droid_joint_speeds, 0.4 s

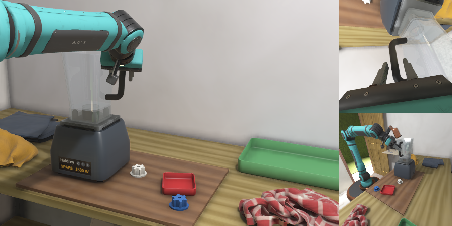R joints 27 -10 103 36 46 -45, 676 -208 323, 77 8 -63, -6 100 6, 40. Camera -452 -322 539, 96 -3 -28, -2 -100 3

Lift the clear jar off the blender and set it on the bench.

[0.00, 0.00, 0.00, 0.00, 0.00, 0.00, 1.00]
